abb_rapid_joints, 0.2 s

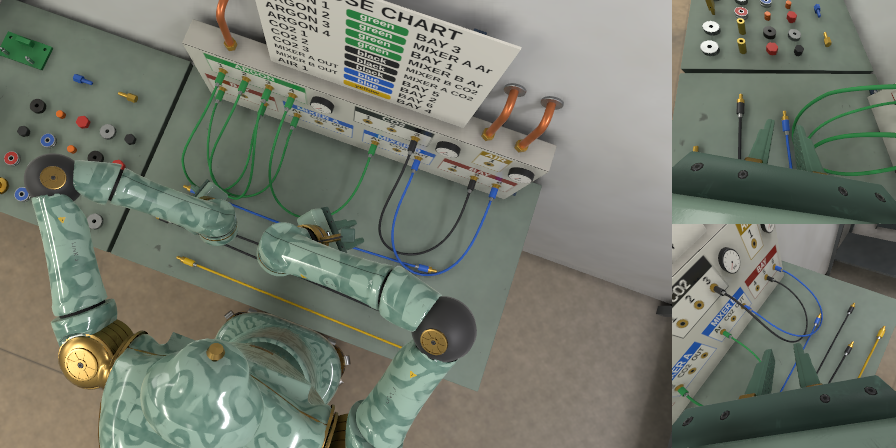R joints 139 13 -109 114 -127 122 -84, 459 -108 1078, 43 -48 -76, -73 -68 1, 28. L joints 120 36 -124 128 -150 126 -61, 430 278 927, 23 60 -77, 95 -30 4, 28. Torso joints 265. Base. Camera 314 -122 2072, 15 5 -99, 35 -94 0
T_ROB_R: MoveAbsJ [139.0,12.7,-109.2,114.2,-126.8,122.5,-83.6], vmax, fine, tool0;
T_ROB_R: g_MoveTo 27.6;
T_ROB_L: MoveAbsJ [120.1,36.2,-123.8,128.4,-150.0,125.7,-61.1], vmax, fine, tool0;
T_ROB_L: g_MoveTo 27.6;
Set_torso [265.3];
Set_base [0.0,0.0,0.0];

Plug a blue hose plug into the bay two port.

T_ROB_R: MoveAbsJ [138.5,9.7,-108.5,111.7,-126.2,122.7,-83.1], vmax, fine, tool0;
T_ROB_L: MoveAbsJ [115.3,36.7,-126.0,127.1,-153.9,122.8,-56.8], vmax, fine, tool0;
Set_base [-0.1,-0.1,0.0];
